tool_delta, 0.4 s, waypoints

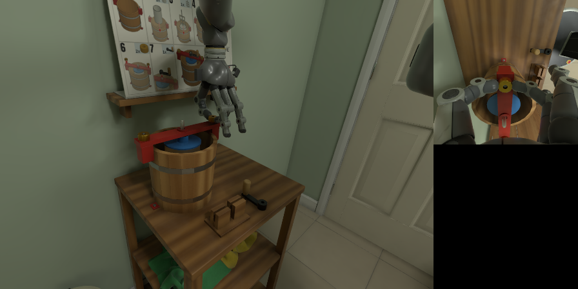R 1 213 631, 2 100 -3, 65 -4 -76, 23, tips 0 -25 157, 30 95 176, 0 21 160, -30 95 176. Base. Camera 438, 2 42 91, 100 -5 0

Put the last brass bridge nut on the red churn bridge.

R499500501500500507507t500496500i500500500m500504500r500500500 B500500500
